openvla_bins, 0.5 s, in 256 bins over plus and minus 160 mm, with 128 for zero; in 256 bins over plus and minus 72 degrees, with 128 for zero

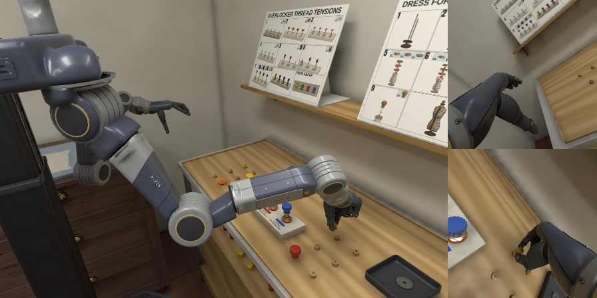R 300 200 788, 9 91 41, 67 -36 65, 4, tips 15 32 124, 16 56 125, 7 44 64, -10 41 57, -22 41 52. L -198 -115 1249, 52 67 53, -74 67 -11, 96, tips 15 12 123, 21 -106 124, 4 -106 125, -13 -107 122, -28 -104 102. Base. Camera 589, -8 -91 -41

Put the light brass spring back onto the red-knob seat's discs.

72 78 155 128 128 128 0 128 128 128 128 128 128 128 129 127 127 129 127 127 129 127 128 128 128 128 128 128 255 128 128 128 128 128 128 128 128 128 128 128 128 128 128 128 128 128 128
